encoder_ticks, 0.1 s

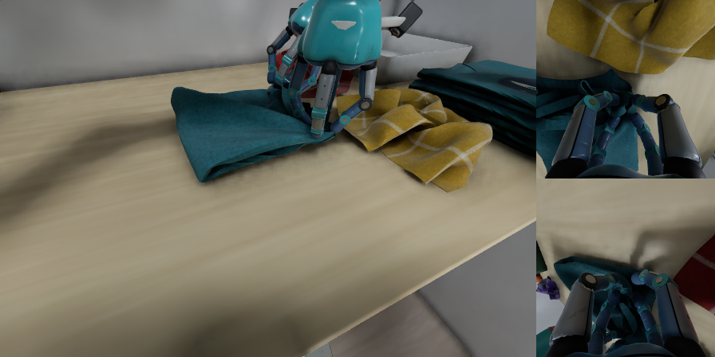R joints 80 42 -80 72 -58 62 -25, 531 -90 836, -13 56 -82, -55 -73 -41, 27, tips 0 -20 123, 20 0 123, 0 20 123, -20 0 123. L joints 97 2 -83 70 -88 80 -34, 392 -120 832, 0 0 -100, -51 -86 0, 27, tips 0 20 123, 20 0 124, 0 -20 123, -20 0 123. Torso joints 373. Base. Head -8 45. Camera 158 -11 966, 70 -10 -71, -14 -99 0
2954,2523,1136,2865,1394,2749,1763,27,0,-20,123,20,0,123,0,20,123,-20,0,123,3147,2072,1101,2848,1048,2953,1661,27,0,20,123,20,0,124,0,-20,123,-20,0,123,373,0,0,2048,1956,2560

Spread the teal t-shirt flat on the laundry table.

2958,2533,1140,2871,1397,2757,1763,29,0,-22,123,22,0,123,0,22,123,-22,0,123,3155,2071,1108,2844,1055,2960,1659,28,0,22,123,22,0,123,0,-22,123,-22,0,123,373,0,0,2048,1956,2560
